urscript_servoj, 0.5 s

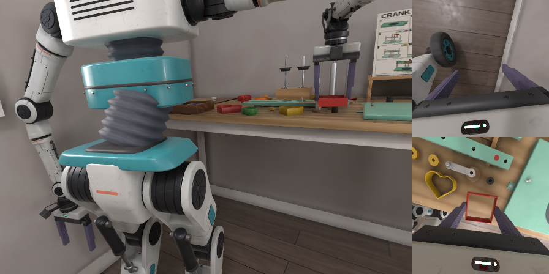R joints 108 95 -111 101 -92 87 12, 346 -540 886, 1 0 -100, -11 -99 0, 83. L joints -6 40 -78 49 12 -9 69, 41 401 361, 0 0 -100, 0 100 0, 128. Torso joints 344. Base. Camera -530 -382 988, 91 32 -26, 31 -95 -7
servoj([1.8835, 1.6597, -1.9337, 1.7584, -1.6085, 1.5186, 0.2101]) # right
rq_move(89) # right
servoj([-0.1079, 0.6931, -1.3529, 0.8509, 0.2072, -0.1546, 1.2002]) # left
rq_move(0) # left
set_torso([0.344])
set_base([0.000, 0.000, 0.0000])

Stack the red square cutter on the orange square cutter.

servoj([1.8746, 1.4864, -1.8355, 1.9127, -1.5343, 1.5980, 0.2777]) # right
rq_move(97) # right
set_base([0.000, 0.000, -0.0004])
